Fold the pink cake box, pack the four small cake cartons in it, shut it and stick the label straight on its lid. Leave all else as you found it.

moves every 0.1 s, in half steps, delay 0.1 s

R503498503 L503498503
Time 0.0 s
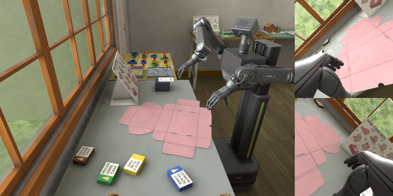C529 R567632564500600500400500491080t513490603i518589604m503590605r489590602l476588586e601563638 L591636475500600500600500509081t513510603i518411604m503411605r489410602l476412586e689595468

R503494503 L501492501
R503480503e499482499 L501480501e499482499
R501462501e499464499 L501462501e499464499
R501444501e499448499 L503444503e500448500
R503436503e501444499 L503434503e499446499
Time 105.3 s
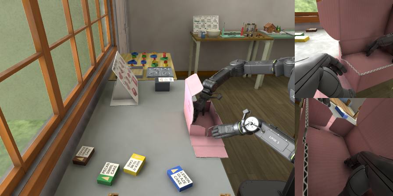C529 R577674504497600498428496430080t513488602i517589604m503590605r489590603l476588586e650620569 L593664459502577564600500498039t513487604i517436605m503434605r489428602l477430592e649631363

L499498566t500496500i501504500m500505500r500505500l500505500
L495502562i500504500m500505500r500505500
Rm499497502 L496502545t500501500i500498500m500505500r500505500l500504500
L501502524m500505500r500505500l500505500
L505502509m500505500r500505500l500505500
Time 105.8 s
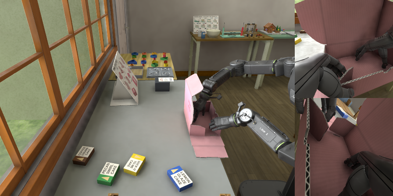C529 R577674504497600498428497430080t513488602i517589604m503590605r489590603l476588586e650620569 L593662472502577564600500498031t511485604i517443605m503442605r489436602l477436592e642635373

Rt503506501 L507502502m500505500r500505500l500505500
L508500500t501500500m500505500r500505500l500505500
L508500500i500499500m500505500r500506500l500505500
Rm499497502 L508502500t501487498i500505499m500503498r500506500l500504500
L507502499t502475494i500512498m501505497
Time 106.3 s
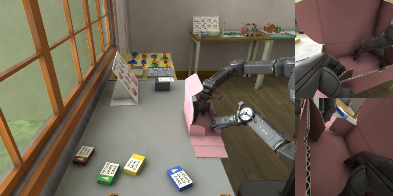C529 R577674504497600498428496430080t513489602i517589604m503590605r489590603l476588586e650620569 L594662474501577564600500498030t512486604i517439605m503447606r489444602l477444592e642636374

L509502497t503467488i500517496m501508496
L509500497t502479492i500511497m501507497
Rm499496502 Lt503480492i499511497m500510497r500504500l500504500
Li499511496m500510496
Lt503481491i499513495m500513495r500505500l500505500
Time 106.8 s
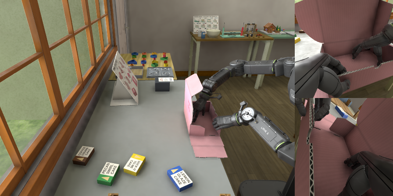C529 R577674504497600498428496431080t513489602i517589604m503591605r489591603l476588586e650620569 L596663474501577564600500498004t513467601i518449604m504451604r489449602l477447592e643636374

Lt503480491i500514495m501514495r500505500l500505500
Rm499495502 Lt503479490i500515495m501514495r500505500l500505500
Lt504478489i500515494m501514494r501506498
Lt504476488m500514493r501506497l501502500
hold
